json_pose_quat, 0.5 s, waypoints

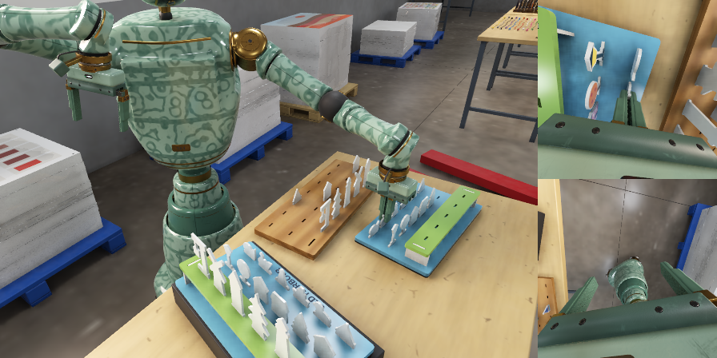R 438 -105 312, 2 -16 -99, -28 -95 15, 110. L 492 573 41, 0 -1 -100, -72 -70 1, 3. Base. Camera 1254 264 627, -86 1 -52, 3 100 -3
{"right": {"position": [0.438, -0.105, 0.312], "rotation": [0.079, 0.986, -0.142, 0.023], "gripper": 0.110}, "left": {"position": [0.492, 0.573, 0.041], "rotation": [0.004, 0.921, -0.390, 0.000], "gripper": 0.003}, "base": [0.000, 0.000, 0.000]}

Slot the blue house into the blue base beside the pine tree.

{"left": {"gripper": 0.022}}
